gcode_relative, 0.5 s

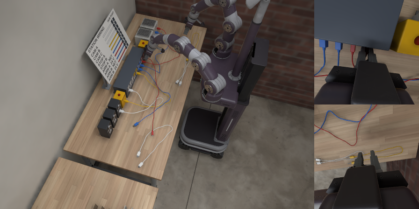R 352 -314 185, 22 0 -98, 0 -100 0, 24. L 599 -86 60, 34 0 -94, -1 -100 0, 12. Base. Camera 133 1184 1551, 15 -50 -85, -96 -29 0

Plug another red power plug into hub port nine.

T2 G91 G1 X-0.8 Y0.1 Z-0.1 A0.0 B0.0 C0.0 S26.7
M100 (base) -0.3 0.0 0.0
